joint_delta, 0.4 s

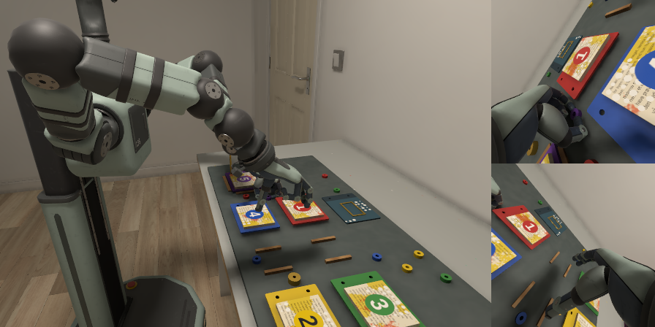R joints 162 47 11 113 29 -8 -46, 505 -323 139, 0 0 -100, 98 18 1, 81, tips 13 -11 103, 20 90 104, 5 89 105, -9 34 55. L joints 118 -15 54 91 57 8 18, 500 -74 11, -1 0 -100, -100 -3 1, 6, tips 15 -25 90, 15 -51 92, 6 -36 60, -8 -34 53. Torso joints 628. Base. Camera 422 -880 469, 1 92 -39, 100 -2 -2

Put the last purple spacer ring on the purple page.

R501500500501500500500500t500500500i500500500m500500500r500500500 L553542529574528484535494t500494498i501507497m500500497r500500497 B500500500
